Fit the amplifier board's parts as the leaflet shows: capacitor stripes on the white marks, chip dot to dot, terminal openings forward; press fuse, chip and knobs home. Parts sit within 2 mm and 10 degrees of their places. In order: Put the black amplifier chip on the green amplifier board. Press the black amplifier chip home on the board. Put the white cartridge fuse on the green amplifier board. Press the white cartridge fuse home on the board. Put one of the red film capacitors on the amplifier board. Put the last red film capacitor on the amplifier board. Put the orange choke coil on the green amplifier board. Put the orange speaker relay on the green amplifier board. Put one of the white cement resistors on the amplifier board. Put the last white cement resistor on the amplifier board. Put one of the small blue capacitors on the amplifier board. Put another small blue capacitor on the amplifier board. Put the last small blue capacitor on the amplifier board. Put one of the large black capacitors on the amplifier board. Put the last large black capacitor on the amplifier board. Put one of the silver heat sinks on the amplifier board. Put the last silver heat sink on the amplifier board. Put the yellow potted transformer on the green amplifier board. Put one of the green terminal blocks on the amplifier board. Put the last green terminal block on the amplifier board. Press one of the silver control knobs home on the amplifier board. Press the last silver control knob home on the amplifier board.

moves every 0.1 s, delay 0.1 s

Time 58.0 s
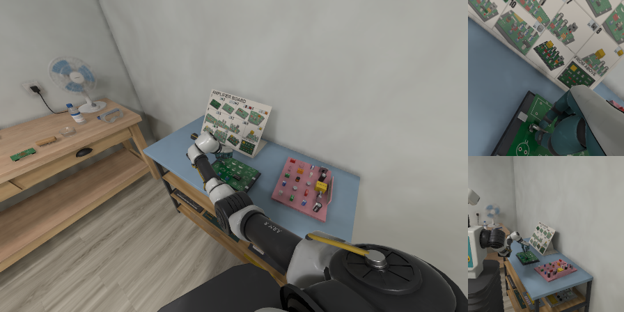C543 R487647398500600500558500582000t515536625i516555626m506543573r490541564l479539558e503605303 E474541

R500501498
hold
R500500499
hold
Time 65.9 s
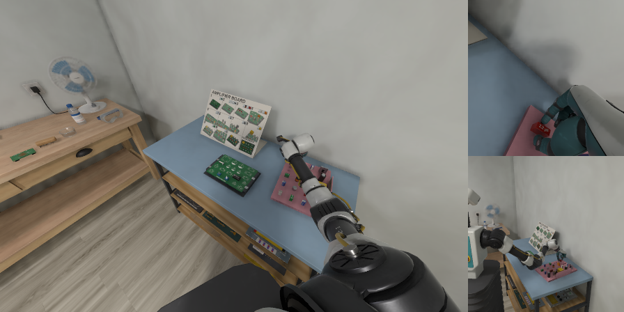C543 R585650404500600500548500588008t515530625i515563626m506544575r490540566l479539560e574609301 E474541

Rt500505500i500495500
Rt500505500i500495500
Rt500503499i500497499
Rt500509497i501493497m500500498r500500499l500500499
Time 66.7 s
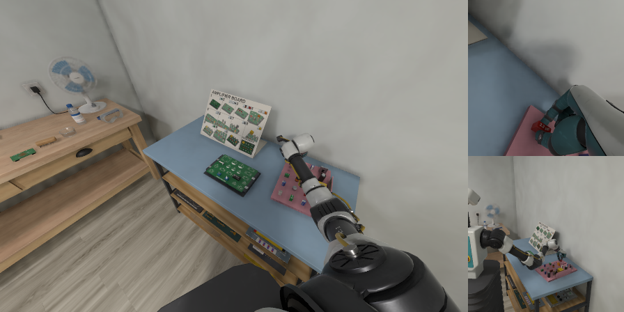C543 R585649404500600500548500588000t515537625i516558625m506544572r490540563l479539557e574609301 E474541

R472471490500497500500m500500497l500500498
R457472485500495500500m500500497r500500497l500500498
R447474482500494500500
R443477481500494500500m500500497r500501497l500501498
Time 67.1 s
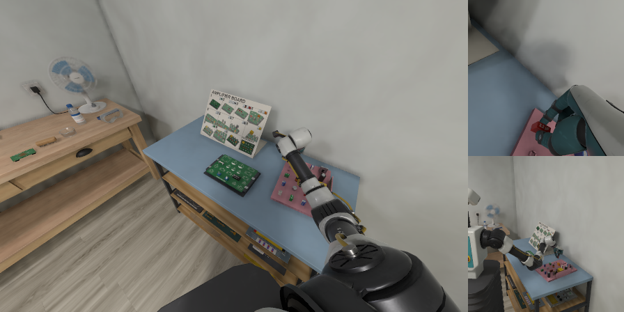C543 R575640401500600500545499590000t515537625i517557626m507544568r491540560l479540555e574610300 E474541

R441478480500494500500
R448482483499495501500m500500497l500501498
R462486487m500500497r499501499
R477491492
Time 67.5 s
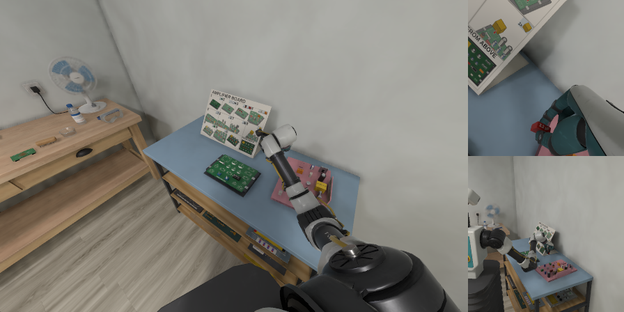C543 R554632393500600501538499593000t515537625i517557626m507544565r491541558l479541552e564617299 E474541

R490495496500499500500
R497498498t503515495m500501499r500501499l500501499
hold
hold
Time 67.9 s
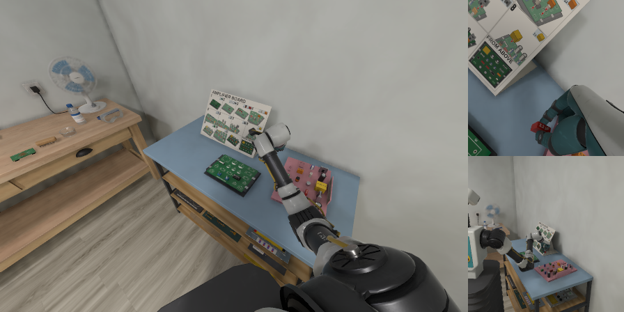C543 R549630392500600500536500593000t515537625i517557626m507544563r490542557l478541551e559618299 E474541

hold
B503505496
B508514490
B515524482
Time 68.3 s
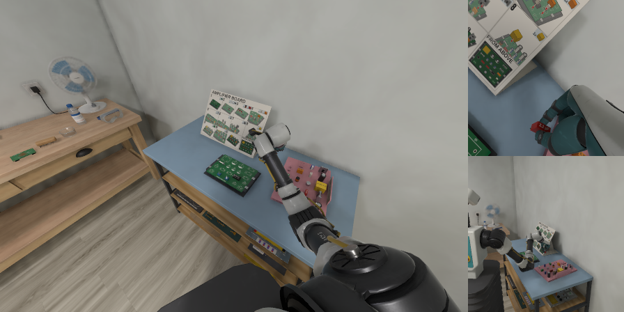C543 R548631392500600500536500593000t515537625i517557626m507545562r490542556l478542551e558618299 E474541

B521534475
B527543468
B531550462
B535554458
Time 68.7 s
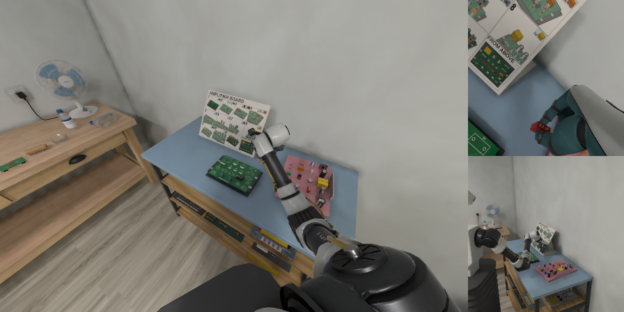C543 R547630391500600500536500593000t515537625i517557626m507545562r490542556l478542551e557618299 E474541

B537557456
B538559455
B538559455
B536556457
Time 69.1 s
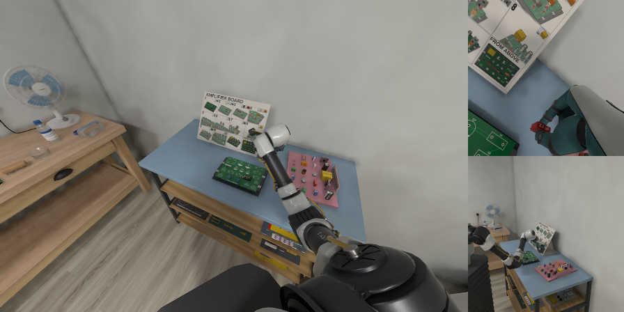C543 R548631392500600500536500593000t515537625i517557626m507545562r490542556l478542551e559618299 E474541

B533552461
Rt504515495i501486495r500501500 B530547465
B525539470
B519531476
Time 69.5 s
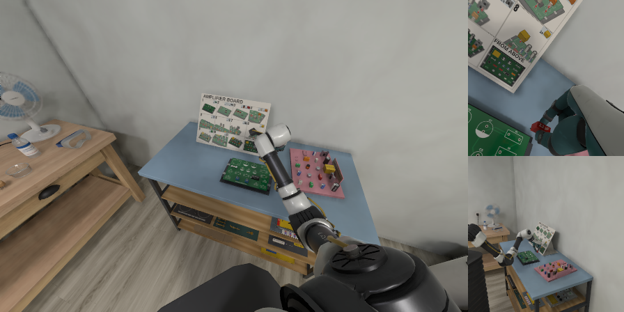C543 R549631392500600500536500593000t516537625i517557626m507545562r490542556l478542551e561618299 E474541

B513521484
B506510492
hold
hold
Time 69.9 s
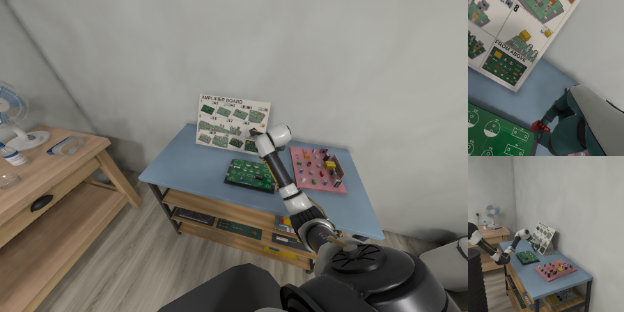C543 R550630392500600500536500593000t517537625i516557626m507545562r490543556l478542551e562618299 E474541

Rt501515495
hold
hold
hold
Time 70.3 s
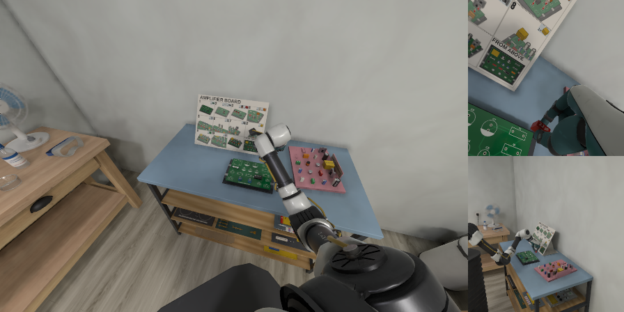C543 R548631392500600500536500593000t517537625i516558626m507545562r490543556l478542551e559618299 E474541

hold
hold
hold
hold
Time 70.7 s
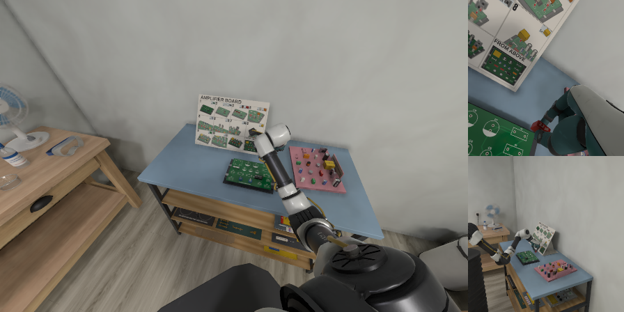C543 R549631392500600500536500593000t517537625i516558626m507545562r490543556l478542551e559618299 E474541

R490499496
R478501492500498500500
R461505486500497500500t500515494i502486494
R450507483500495500500
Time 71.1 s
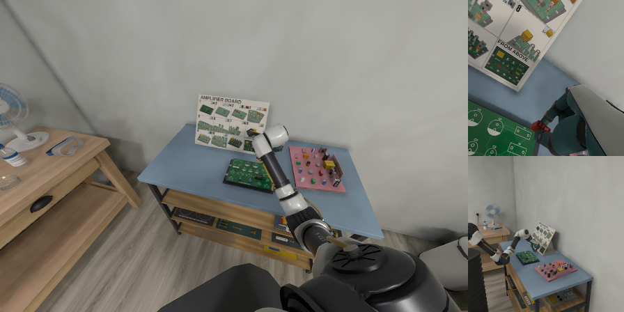C543 R545631391499600500535500593000t517537625i516558626m507545562r490543556l478542551e556619298 E474541

R443510481500495500500
R444512481500495499500
R449516482500495499500
R457519485500495500500
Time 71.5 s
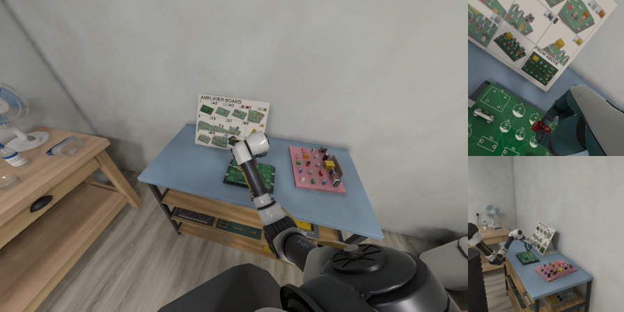C543 R525635384500600500530500596000t516537624i516558625m507545562r490543556l478542551e537625292 E474541

R472519490
R485518494
R494511497
R497506498
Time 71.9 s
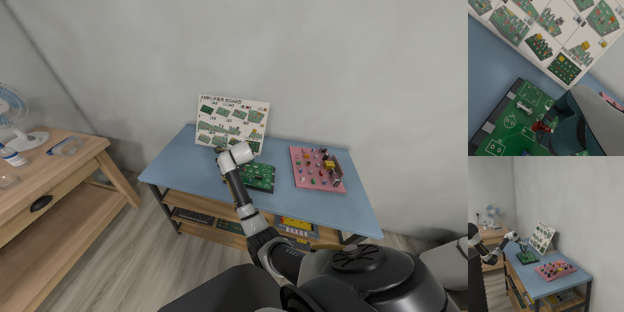C543 R513643380500600500525500597000t515537624i516558625m507545562r490543556l478542551e527627286 E474541

hold
hold
hold
R500499498502497500500
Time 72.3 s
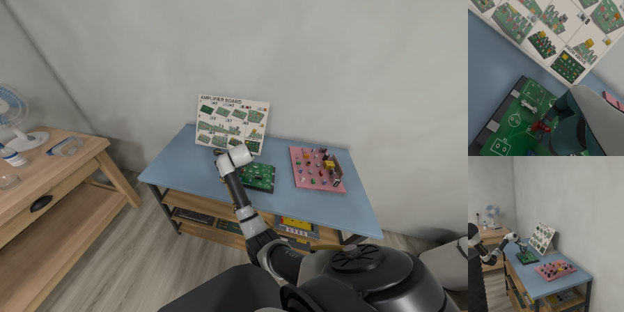C543 R512645380500600500525500597000t515537624i516558625m507545562r490543556l478542551e526627285 E474541

R500500497503496499500
R500501496503496499500
R499501498
R500502499
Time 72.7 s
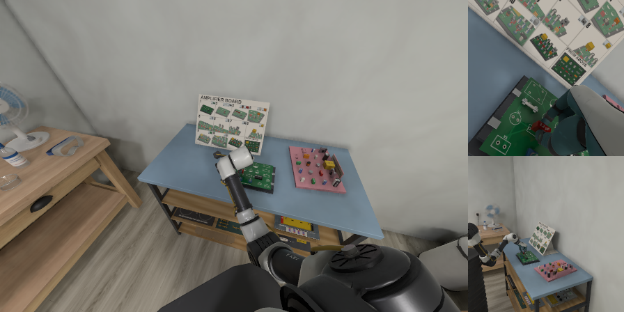C543 R512646379501600503521497598000t515537624i516558625m507545562r490543556l478542551e527628283 E474541

R500503499
R500504499
R499504499
R499502499
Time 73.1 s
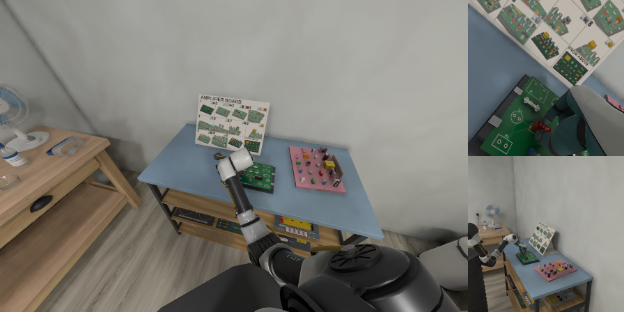C543 R512647379501600503521497598000t515537624i516558625m507545562r490543556l478542551e528629282 E474541

R500500498
hold
R500499499t501514496
hold
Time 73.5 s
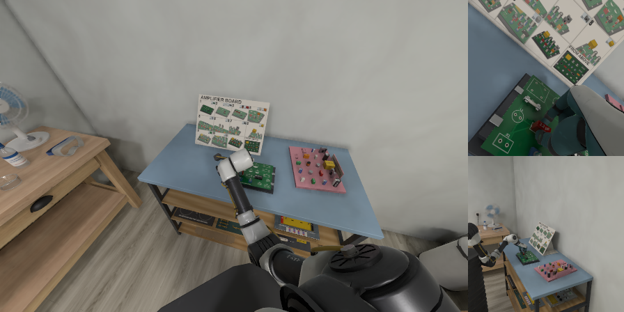C543 R512648380501600503521497598000t515537624i516557625m507545562r490543556l478542551e528629282 E474541

Rt500507498i501493498
Rt500500499i500501500
Rt500498499i500502500
Rt500497500i499503500
Rt500498500
Ri500502500
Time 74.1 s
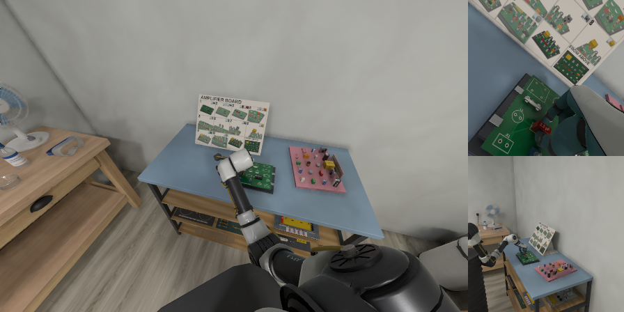C543 R512648379501600503521497598003t515534624i516560625m507545562r490543556l478542551e528629282 E474541

R499497499t500498500m500499504r500499502l500499503
Rr500498506
R501492499m500499508r500499505l501498506
R504485498500501500500m500500505r500499503l500499503
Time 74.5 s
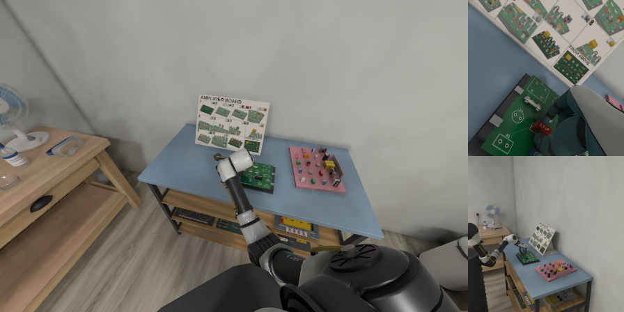C543 R512648379501600503521497598006t515532624i516562625m507544566r490541560l478541554e528629282 E474541

R516479499500505500500r500500502l500500503
R532480500500512500500m500500502r500500502l500500502
R548484500500519500500r500500502
R557490500499524500500m499500502r500500502
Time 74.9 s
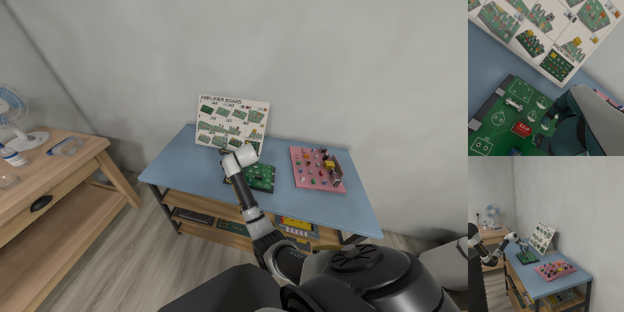C543 R521642380501600503531497595006t515532624i516562625m507544571r490541563l478540558e531628285 E474541

R563494500499527500500m499500502r500500502l500500501
R566496500499529500500m500500502
R568497500500530500500m500500502r500499501
R569498500500530500500r500499501l501499501
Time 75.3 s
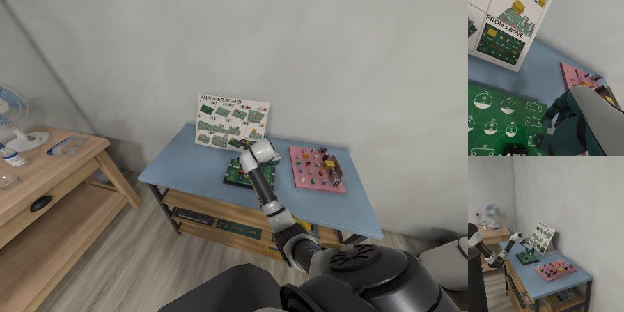C543 R545640380501600502563498578006t515532624i516562625m506544573r490541565l478540559e548626289 E474541

R570498500499530500500
R569497500499530500500
R569497500499531500500
R569497500500530500500
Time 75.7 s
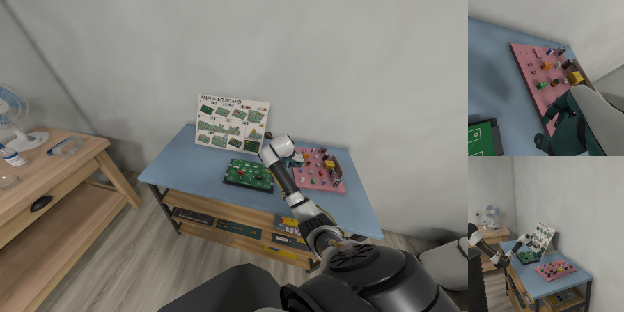C543 R572640381500600500589499546006t515532624i516562625m506544574r490540566l479539560e566619293 E474541

R567498501500529500500
R565498500500528499500
R560499500500526500500
R556500500500524500500
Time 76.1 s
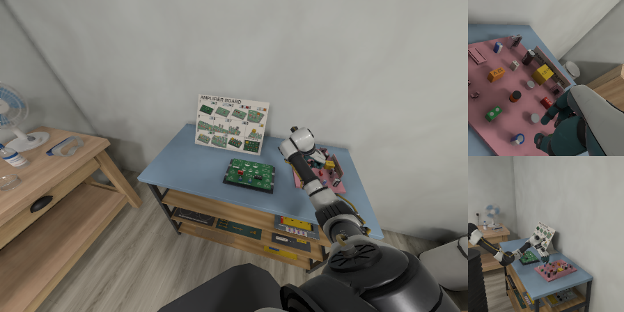C543 R598640381500600500600500509006t515532624i516562625m506544574r490540566l479539560e577610298 E474541

R546503499500518500500
R531506499500510499500
R517506499
R506502499
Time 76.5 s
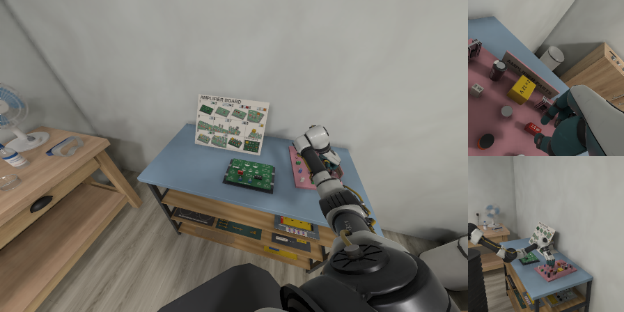C543 R615642381499600499599500488006t515532624i516562625m506544574r490540566l479539560e580603303 E474541

hold
hold
hold
R499503498t500497500i499502500
R499507498500501500500
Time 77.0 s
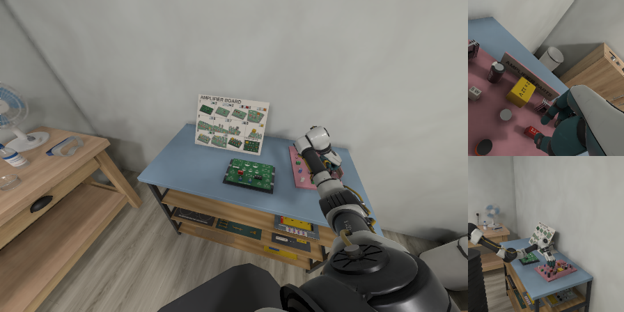C543 R616643381500600500599500488006t515532624i516562625m506544574r490540566l479539560e580603304 E474541

R499511498
R499510499
R499510498
R499508498
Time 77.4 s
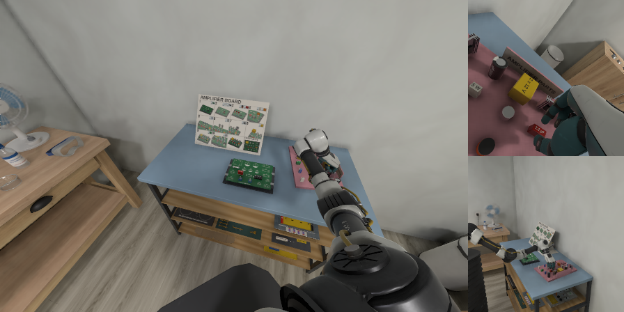C543 R615647381500600499599500487010t515529624i515563625m506544574r490540566l479539560e578604304 E474541

R500505498
hold
hold
hold
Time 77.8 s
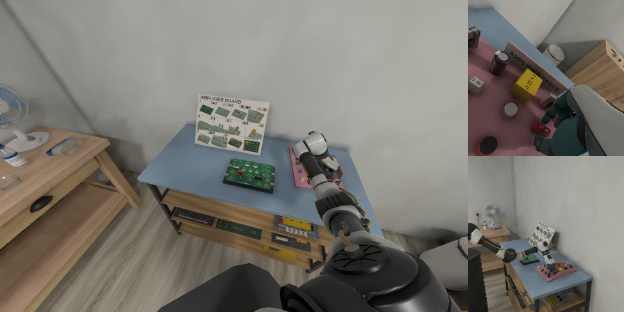C543 R616650381500600500599500487010t515529624i515563625m506544574r490540566l479539560e577605304 E474541

Rt500505500i501495500
hold
Ri501495500
Rt500504500i500495500
Rt500504500i500495500
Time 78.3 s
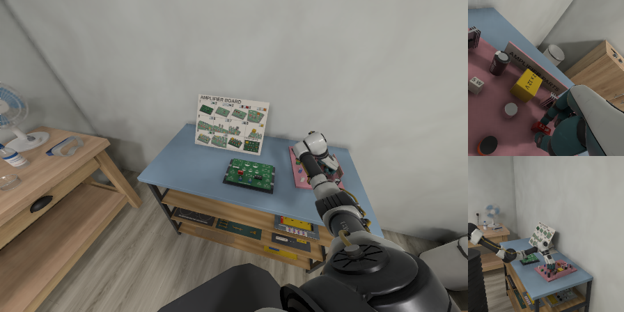C543 R616650381500600500599500487003t515534624i516559626m506544574r490540566l479539560e577605304 E474541

Rt500500499i500499500
Rt500505498i501494497m500500499r500500499l500500499
Rt501511496i502489495m500500497r500500497l500500497
Rt501514496i502487495l501500497
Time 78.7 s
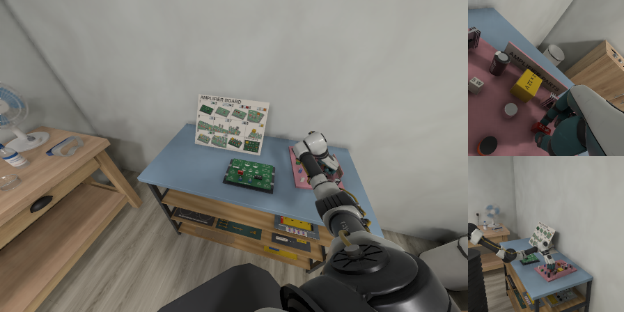C543 R616650381500600500599500487001t515534624i516556625m506544574r490540566l479539559e577605304 E474541

Rm500500497r500500497
R499493498m500500497r500500497l501501497
R498484498t502513496m500500497
R491475499501497500500m500500497r500500497l500500498
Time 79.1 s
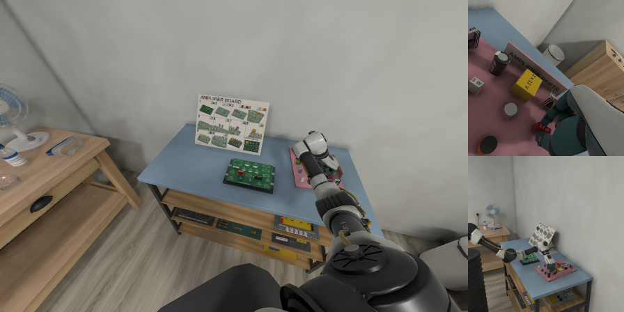C543 R615649381500600500599500487000t515535624i516556625m506544570r491540562l479540555e577605303 E474541

R478470498501490500500m500500497r500500497l500500498
R463472497500483500500
R451478496499477500500m500500497r499501498l500501498
R442487496499474500500
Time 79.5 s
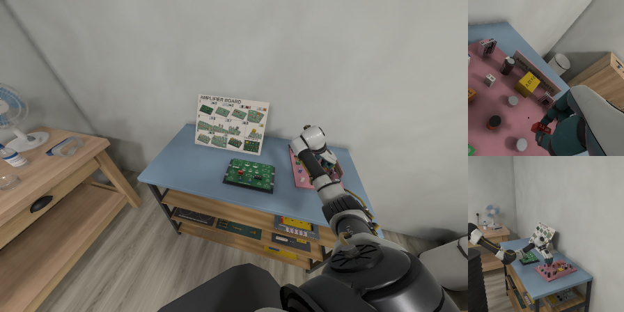C543 R606639381500600500600499502000t515535624i516556625m506544567r491540559l479540553e581605300 E474541

R436493496500472501500m500500497r500501499
R433496496500470501500
R432498497500469501500m500501498r500501499l500501499
R430499497500469500500
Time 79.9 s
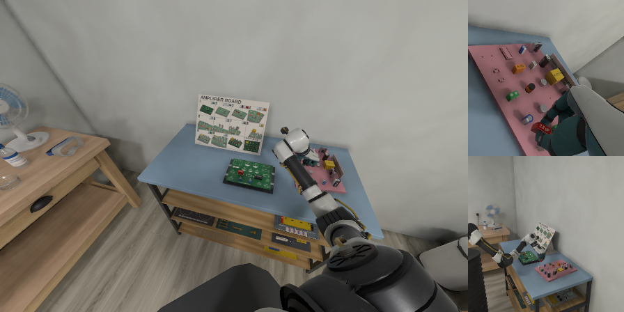C543 R582637379500600500592500540000t515535624i516556625m506544563r490541557l479541552e578612295 E474541

R430499497500469500500
R430498496500469500500r500501499
R432499496500469501500
R434500496500470501500
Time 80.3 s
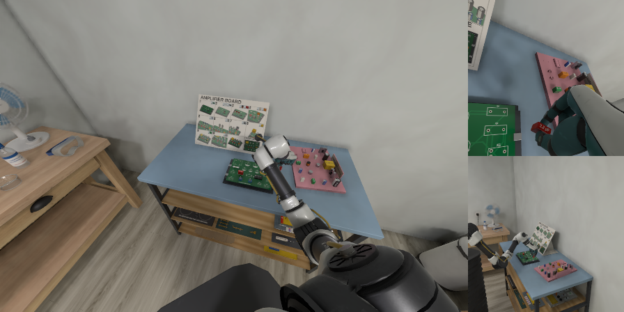C543 R555637378501600500568499574000t515535624i516556625m506545563r490542556l478542551e562622291 E474541

R438502497500472501500
R442506497500474500500
R449510497500477500500
R461514497500483500500
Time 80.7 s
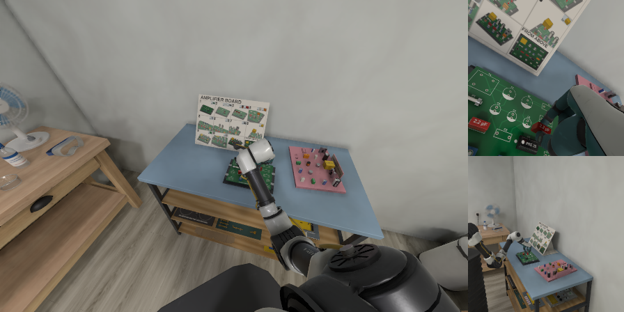C543 R531639378501600500536500593000t515535624i516556625m506545563r490542556l478542551e545627288 E474541

R476515498500491501500
R489513498
R496508498501499501500
hold
